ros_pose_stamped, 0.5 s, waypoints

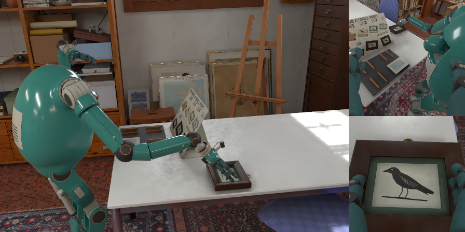R 525 -662 49, 60 -34 -73, -45 -89 4, 126, tips 0 -75 146, 12 74 146, -12 74 146. L 244 258 462, 16 -93 -34, -98 -20 9, 126, tips 0 75 145, 12 -74 147, -12 -74 147. Base. Camera -421 -1575 837, 54 76 -37, 80 -59 -4
right_pose: {position: {x: 0.5250, y: -0.6622, z: 0.0486}, orientation: {x: 0.906, y: -0.207, z: 0.354, w: 0.105}}
right_gripper: {position: 0.1261}
right_thumb: {thumb_x: 0.0000, thumb_y: -0.0749, thumb_z: 0.1458}
right_index: {index_x: 0.0115, index_y: 0.0742, index_z: 0.1465}
right_middle: {middle_x: -0.0115, middle_y: 0.0744, middle_z: 0.1463}
left_pose: {position: {x: 0.2441, y: 0.2579, z: 0.4616}, orientation: {x: 0.650, y: -0.497, z: 0.422, w: 0.391}}
left_gripper: {position: 0.1261}
left_thumb: {thumb_x: 0.0000, thumb_y: 0.0751, thumb_z: 0.1455}
left_index: {index_x: 0.0115, index_y: -0.0741, index_z: 0.1465}
left_middle: {middle_x: -0.0115, middle_y: -0.0741, middle_z: 0.1465}
base: {forward: 0.0000, left: 0.0000, turn_left: 0.000}

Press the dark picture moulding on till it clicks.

right_pose: {position: {x: 0.5089, y: -0.6503, z: 0.0986}, orientation: {x: 0.908, y: -0.207, z: 0.347, w: 0.108}}
right_thumb: {thumb_x: 0.0000, thumb_y: -0.0752, thumb_z: 0.1459}
right_index: {index_x: 0.0115, index_y: 0.0741, index_z: 0.1462}
right_middle: {middle_x: -0.0115, middle_y: 0.0736, middle_z: 0.1467}
left_pose: {position: {x: 0.2450, y: 0.2561, z: 0.4637}, orientation: {x: 0.650, y: -0.497, z: 0.423, w: 0.390}}
base: {forward: 0.0000, left: -0.0001, turn_left: 0.000}
